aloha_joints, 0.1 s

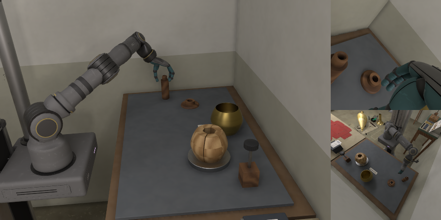R joints -28 61 64 54 -88 78 77, 464 453 155, 0 0 -100, 100 5 0, 43, tips 13 11 105, 18 67 106, 4 67 106. Torso joints 459. Base. Camera 424 -897 694, 3 89 -46, 100 -6 -5
[-0.497, 1.069, 1.111, 0.947, -1.536, 1.354, 1.342, 0.53, 0.013, 0.011, 0.105, 0.018, 0.067, 0.106, 0.004, 0.067, 0.106, 0.459, 0.000, 0.000, 0.000]

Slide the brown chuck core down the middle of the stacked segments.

[-0.503, 1.073, 1.109, 0.939, -1.537, 1.355, 1.339, 0.53, 0.013, 0.012, 0.105, 0.018, 0.067, 0.106, 0.004, 0.067, 0.105, 0.459, 0.000, 0.004, 0.000]
